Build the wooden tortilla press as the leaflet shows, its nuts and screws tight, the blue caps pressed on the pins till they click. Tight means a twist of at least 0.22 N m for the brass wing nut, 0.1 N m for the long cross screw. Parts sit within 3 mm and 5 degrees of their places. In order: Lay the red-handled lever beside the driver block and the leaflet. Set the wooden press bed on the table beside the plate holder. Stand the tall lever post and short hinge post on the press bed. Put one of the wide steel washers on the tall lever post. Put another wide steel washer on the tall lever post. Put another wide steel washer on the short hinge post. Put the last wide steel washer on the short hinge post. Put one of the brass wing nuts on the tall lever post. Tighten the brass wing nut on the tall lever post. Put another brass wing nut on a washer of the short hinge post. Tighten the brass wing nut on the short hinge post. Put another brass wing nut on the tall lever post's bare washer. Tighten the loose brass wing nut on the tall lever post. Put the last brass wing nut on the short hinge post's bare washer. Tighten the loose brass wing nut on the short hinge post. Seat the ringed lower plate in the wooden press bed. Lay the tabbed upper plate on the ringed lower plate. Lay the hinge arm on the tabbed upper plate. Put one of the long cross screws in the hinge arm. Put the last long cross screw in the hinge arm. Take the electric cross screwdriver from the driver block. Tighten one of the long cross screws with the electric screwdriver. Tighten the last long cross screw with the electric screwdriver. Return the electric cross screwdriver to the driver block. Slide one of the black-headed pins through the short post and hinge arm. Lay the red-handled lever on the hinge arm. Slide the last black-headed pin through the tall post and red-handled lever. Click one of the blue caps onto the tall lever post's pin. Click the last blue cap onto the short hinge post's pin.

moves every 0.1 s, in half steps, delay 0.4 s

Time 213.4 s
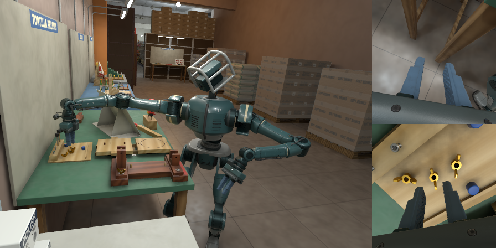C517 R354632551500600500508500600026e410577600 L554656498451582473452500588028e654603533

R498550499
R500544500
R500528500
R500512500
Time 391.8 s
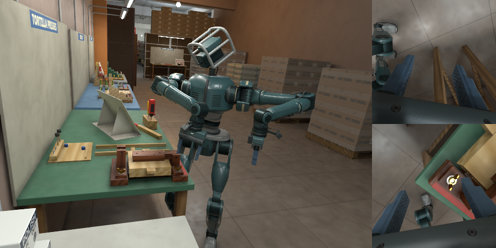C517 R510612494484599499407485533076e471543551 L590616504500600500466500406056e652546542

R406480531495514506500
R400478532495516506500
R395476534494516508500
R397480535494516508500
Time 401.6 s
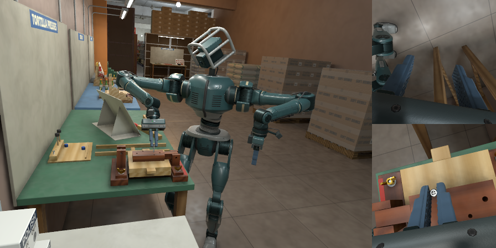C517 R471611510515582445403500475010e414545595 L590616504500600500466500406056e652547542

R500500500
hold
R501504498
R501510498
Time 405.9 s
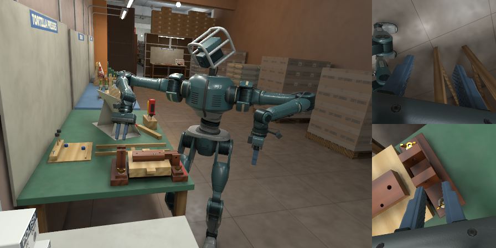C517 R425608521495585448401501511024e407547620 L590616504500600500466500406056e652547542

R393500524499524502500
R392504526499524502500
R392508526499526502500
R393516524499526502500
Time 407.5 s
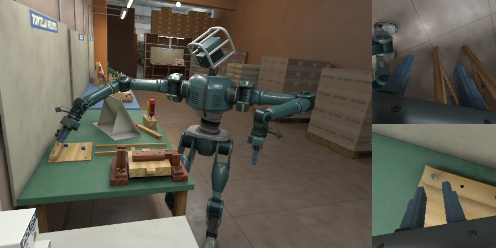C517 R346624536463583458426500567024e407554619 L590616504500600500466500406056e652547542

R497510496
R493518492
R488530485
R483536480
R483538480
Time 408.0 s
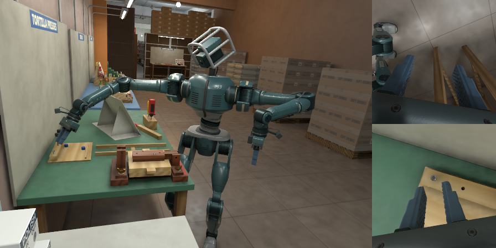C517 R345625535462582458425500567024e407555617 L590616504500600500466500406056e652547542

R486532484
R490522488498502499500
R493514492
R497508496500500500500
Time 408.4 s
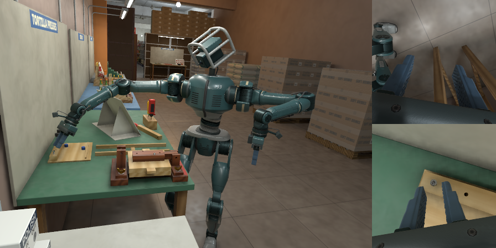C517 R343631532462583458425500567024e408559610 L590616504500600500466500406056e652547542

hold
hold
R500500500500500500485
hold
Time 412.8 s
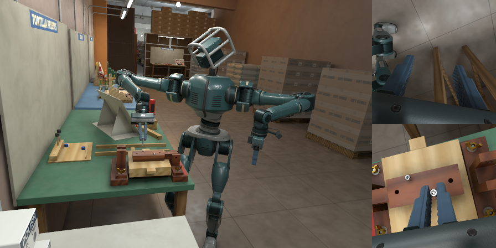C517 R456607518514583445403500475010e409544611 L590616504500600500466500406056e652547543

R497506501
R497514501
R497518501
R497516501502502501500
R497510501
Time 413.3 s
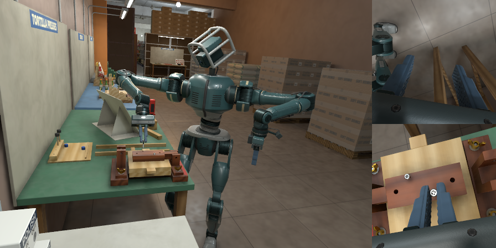C517 R457608518515582445403500475010e409545610 L590616504500600500466500406056e652546542

R500504500500500500500
hold
hold
R500500500
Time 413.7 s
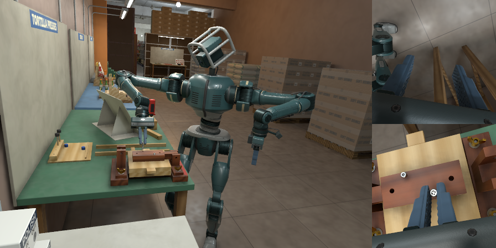C517 R456612518514583445403500475010e409546610 L590616504500600500466500406056e652546542

R500504500
R501508498
R501510498
R500510500
R499510502
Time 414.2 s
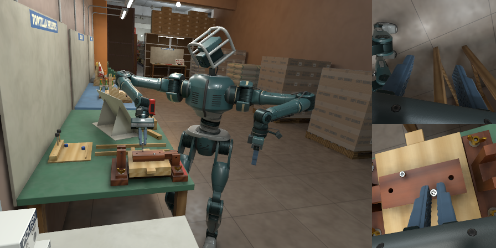C517 R456612518514583445403500475010e409546609 L590616504500600500466500406056e652546542

R500510500
R500512500
R500512500
R500512500
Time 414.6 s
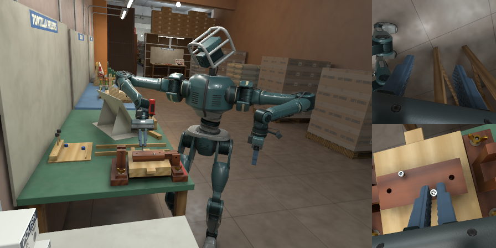C517 R456614518514583445403500475010e409547609 L590616504500600500466500406056e652546542

R500510500
R500512500
R500510500
R500506500
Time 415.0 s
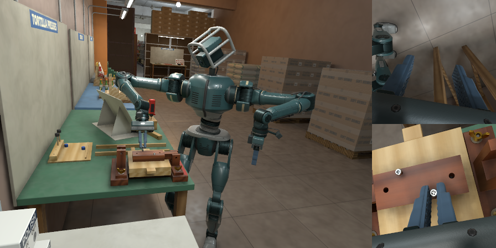C517 R456617518514583445403500475010e409548608 L590616504500600500466500406056e652546542

R500502500
hold
hold
R500500500500500500508 L486494506500506500512
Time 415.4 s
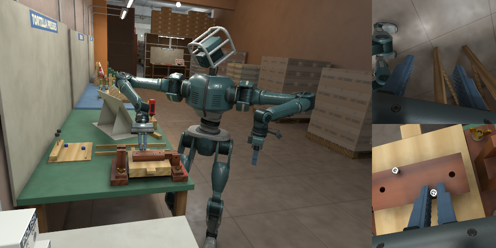C517 R456619518514583445403500475010e409548608 L590616504500600500466500406056e652546542

L468488515500514500500
L443480525500524500500
R500498500 L422474534500532500500
R500490500 L408468539500536500500
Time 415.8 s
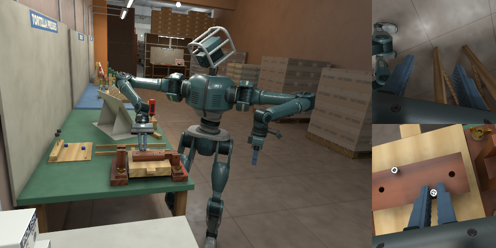C517 R456619518514583445403500475010e409549608 L589616504500600500466500406056e652546542

R500478500 L402466542500540500500e431464451
R500462500 L400464543500542500500
R500452500e498480513 L401464544500540500500
R500458500e500480509 L402466542500540500500
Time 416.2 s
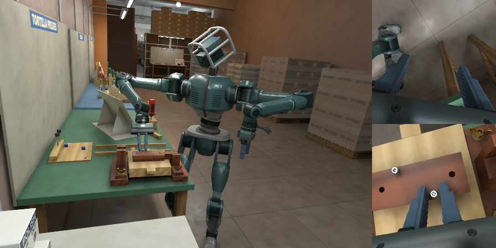C517 R456619518514583445403500475018e409549608 L576611510500600500448500414068e647544537

R500470500e499488506 L402466542500540500500
R498474495e502490501 L400464541502540501500
R497470489e504484497 L400464541502540501500
R496452482 L400466541500542500500
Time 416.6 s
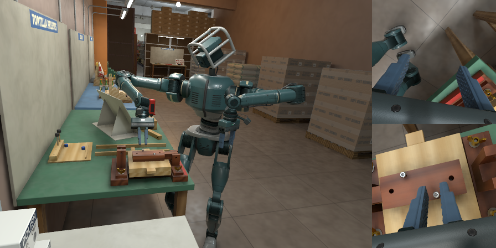C517 R456611518514582445403500475018e409546610 L554604519500600499425500433068e630537527

R493432474 L400464541499542502500
R490418468 L400464543499540502500
R489410465 L402466542500540500500
R489406465 L400466543500540500500
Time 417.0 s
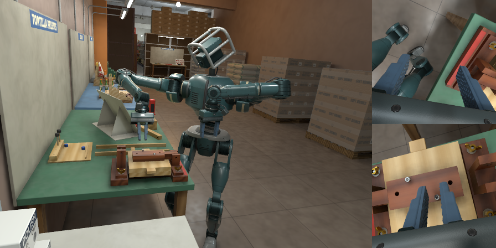C517 R456604517514583445403500475018e409543610 L533596527501600500409501459068e609531521

R489408465 L400466541501540503500
R490416466e515466479 L406468540501538503500
R493426470e515468479 L415470535499536502500
R493444478e513476484 L434476529500528500500
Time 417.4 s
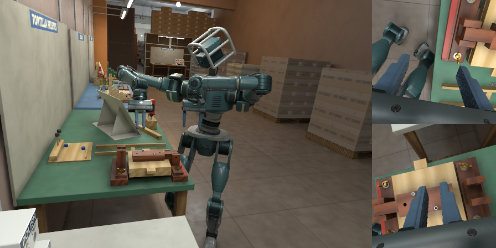C517 R454586510514583445403500475018e411538607 L511588536501600500401501488068e587528520

R494462486 L456486520500518500500
R497482492 L479494510
L493498501499502502500
hold
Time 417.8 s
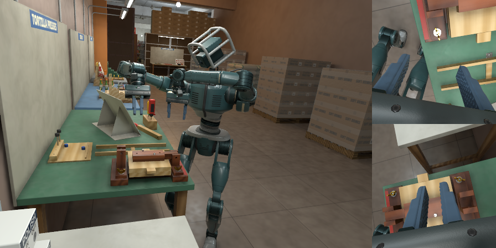C517 R452569503514583445403500475018e414531603 L492582544500600500401500516068e567526526

hold
hold
R500500500500498500500
B499499498
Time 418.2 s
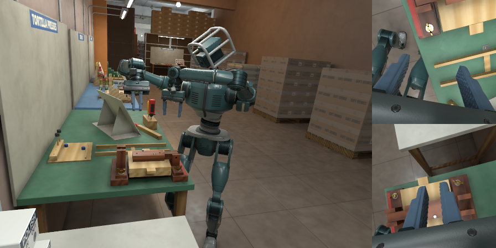C517 R451565501514583445403500476018e415529601 L488580546500600500402500521068e561526529

B497497491
B494493481
B491489471
B489485462
B486482453
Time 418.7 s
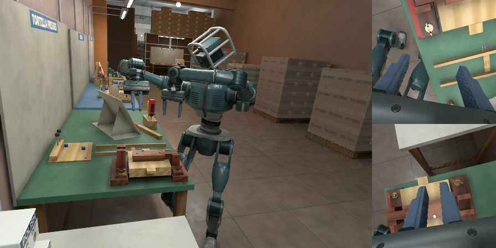C517 R451566502514583445403500475018e415529602 L488580546500600500402500522068e561526529

B483479446
B480476438
B478474432
B476472428
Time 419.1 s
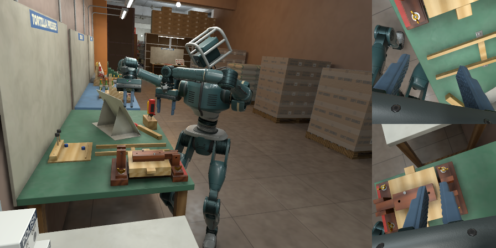C517 R436566517509583444401500484018e411529617 L477580558500600500405500531068e550526532

B475471423
B474470419
B473469418
B473469419
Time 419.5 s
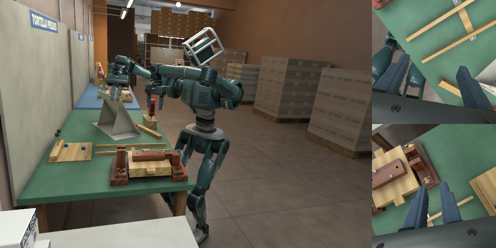C517 R411566550498582443400500503018e405529651 L459580583500600500412500548068e527526543

B474470420
B475471422
B476472424
B477473429
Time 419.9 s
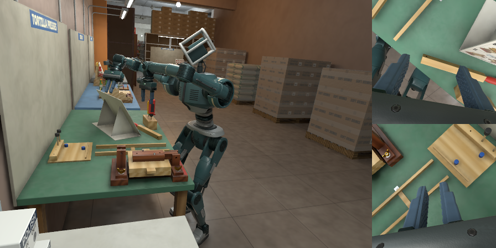C517 R389566599485582445404500527018e408529698 L444580619500600500426500568068e501526564

B479475434
B481478442
B484481449
B487484458
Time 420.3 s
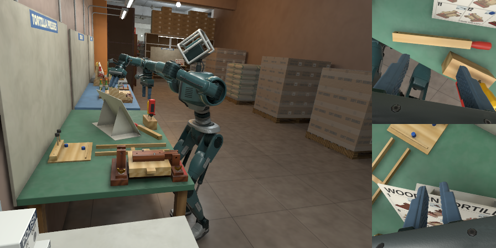C517 R380566649473582450412500548018e421529741 L438580656500600500444500583068e480526590

B490486466
B493490475
B496494486
hold
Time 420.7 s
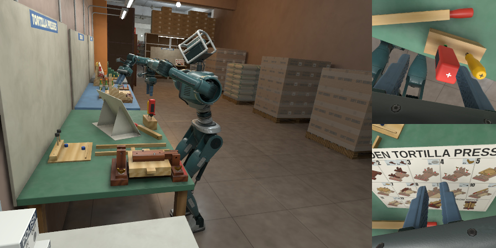C517 R381565686465582456422500562018e438529772 L439580683500600500459500591068e469526612

hold
hold
hold
hold
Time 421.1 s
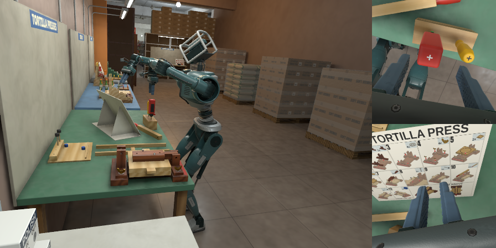C517 R383565700462582458426500567018e447529785 L441580694500600500464500593068e465526623

E504500
E523500
E554500
E588500
E615500
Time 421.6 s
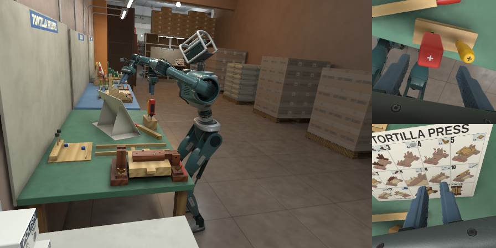C517 R383565700462582458426500567018e447529784 L440580693500600500464500593068e465526623

E626500
E620500
E598500
E562500
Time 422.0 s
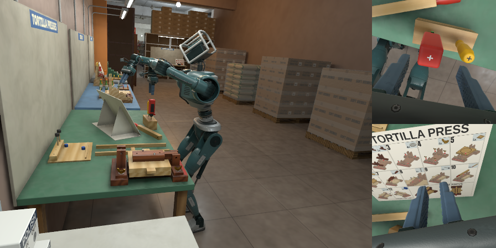C517 R383565700462582458426500567018e447529784 L440580693500600500464500593068e465526623

hold
hold
hold
hold
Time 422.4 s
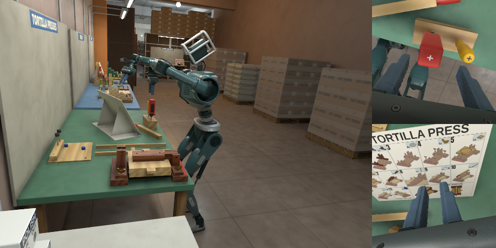C517 R383565700462582458426500567018e447529784 L440580693500600500464500593068e465526623

hold
hold
L502512499
L506522500500498500500
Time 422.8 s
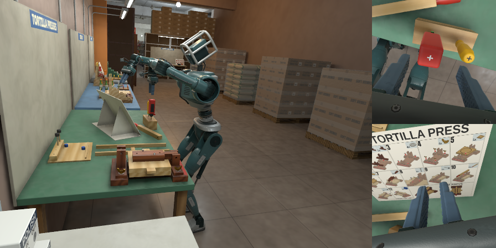C517 R383565700462582458426500567018e447529784 L440580693500600500464500593068e465526623

L508528500
L506526500500498500500
L504516499
hold
hold
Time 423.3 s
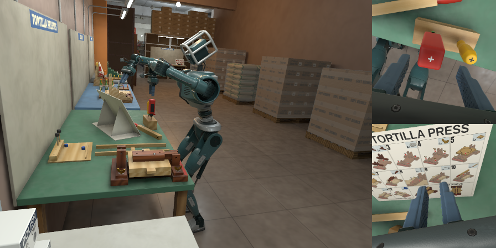C517 R383565700462582458426500567018e447529784 L441583693500600500464500593068e465527622

L502514499
L505532497
L505554495500502500500
L503566497
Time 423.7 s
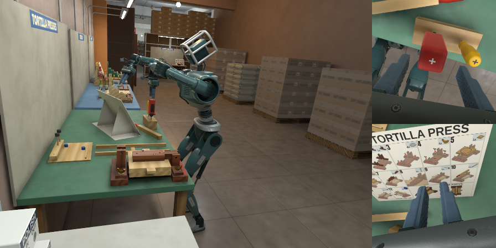C517 R383565700462582458426500567018e447529784 L442586693500600500463500593068e465528622

L502574499
L500570500
L500556500
L500538500
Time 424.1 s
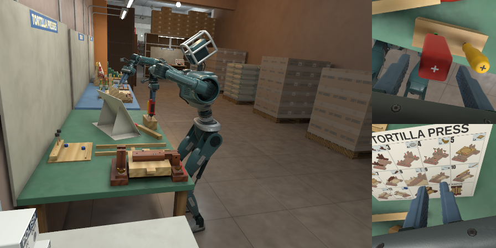C517 R383565700462582458426500567018e447529784 L443595693500600500464500593068e464531621

L500518500
hold
hold
L500500500500500500460
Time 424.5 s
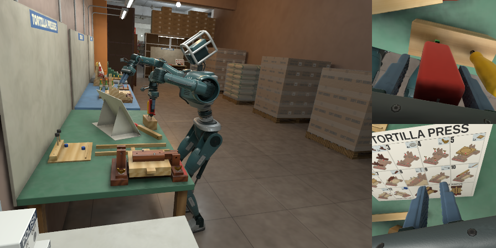C517 R383565700462582458426500567018e447529784 L443608693500600500464500593068e462538621

L500500500500500500460
L500500500500500500460
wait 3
L500498500500500500460
L500500500500500500460
L500500500500500500460
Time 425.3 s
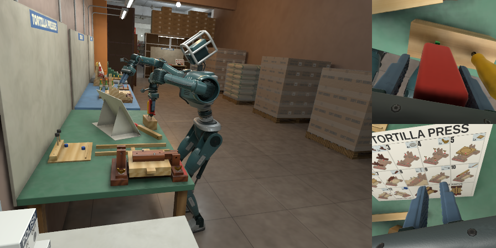C517 R383565700462582458426500567018e447529784 L443609693500600500464500593067e462539621

L500500500500500500490
L500498500500500500490
L500486500500500500490
L500468500
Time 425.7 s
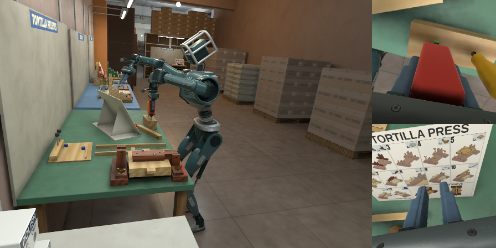C517 R383566700462582458426500567018e447529784 L443609693500600500464500593042e462539621

L500446500
L502430501
L502420501
L500420500
L500432500
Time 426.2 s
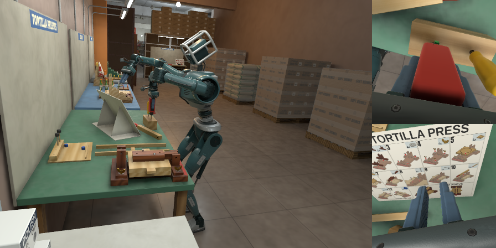C517 R383566700462582458426500567018e447529784 L443605693500600500464500593042e462537621

L500450500
L502472501
hold
hold
